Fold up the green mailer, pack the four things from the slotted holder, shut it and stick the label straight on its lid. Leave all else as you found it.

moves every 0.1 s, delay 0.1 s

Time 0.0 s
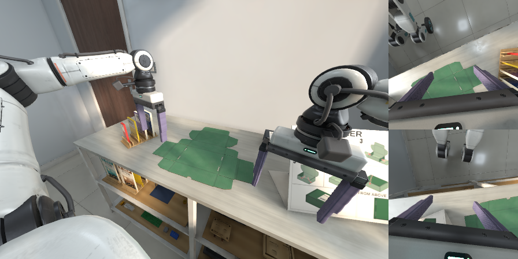C528 R557576302500600500424500565128e595516237 L459568365500600500424500565128e405511315 E541528

hold
R500498500 L500498500
R500491500e500492500 L500492500e500492500
R500483500e500483500 L500484500e500483500
R500478500e500478500 L500477500e500478500
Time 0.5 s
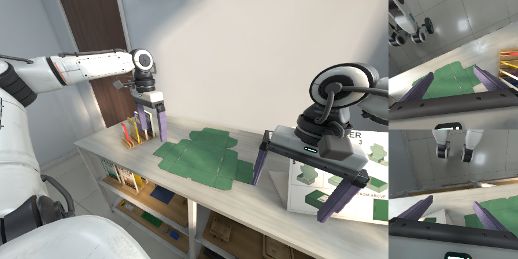C528 R557575302500600500424500565128e595517237 L459567365500600500424500565128e405512314 E541528

R500475500e499477500 L500473500e501476499
R500477500e499479500 L500477500e501478500
R500480500e500480500 L500480500e500480500
R500481500e500480500 L500481500e500481500
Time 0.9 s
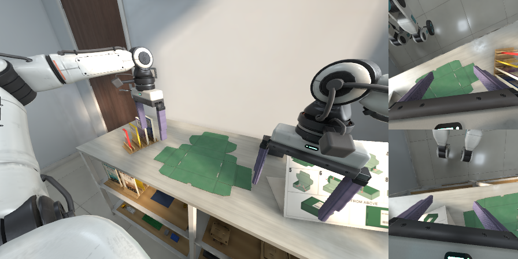C528 R557574302500600500424500565128e595517237 L459566365500600500424500565128e405511314 E541528

R500481500e500481500 L500481500e500481500
R500481500e500481500 L500481500e500481500
R500485500e501482500 L500485500e499483501
R500492500e502488500 L500492500e498489501
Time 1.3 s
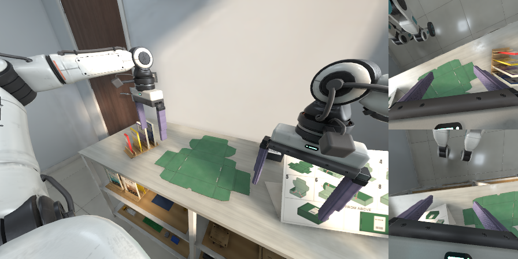C528 R557575302500600500424500565128e595517237 L459566365500600500424500565128e405511314 E541528

L500499500
hold
hold
R500499500
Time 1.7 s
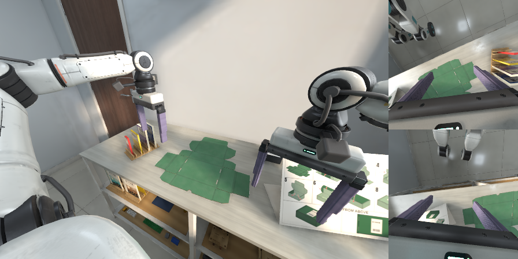C528 R557577302500600500424500565128e595517237 L459568365500600500424500565128e404511315 E541528

L500499500
B499500496
B497500485
B495500471
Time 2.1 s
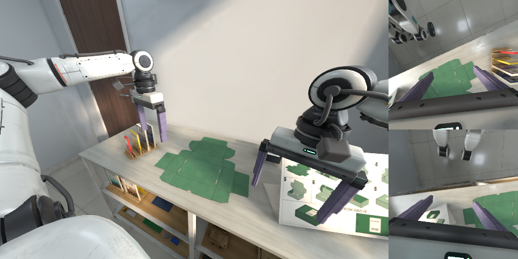C528 R557576302500600500424500565128e595517238 L459568365500600500424500565128e404511314 E541528

R501500499 L501499500 B493500459
R501500499 L502500500 B491500448
B490501440
B488501433
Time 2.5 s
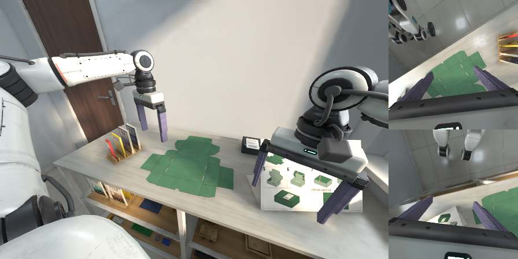C528 R558577302500600500424500565128e595517240 L459568365500600500424500565128e403511313 E541528

L500499500 B487501429
R500499499 B487501427
B488501428
R500500500 B489501432
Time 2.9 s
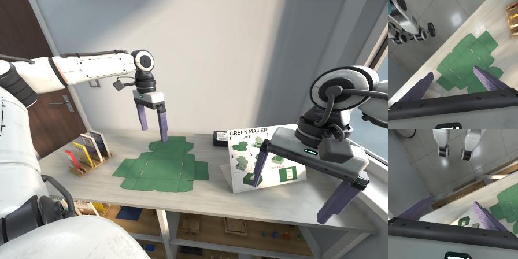C528 R558576302500600500424500565128e595517241 L459568365500600500424500565128e403511313 E541528

B489501438
B491500447
B493500457
R500500501 B495500468
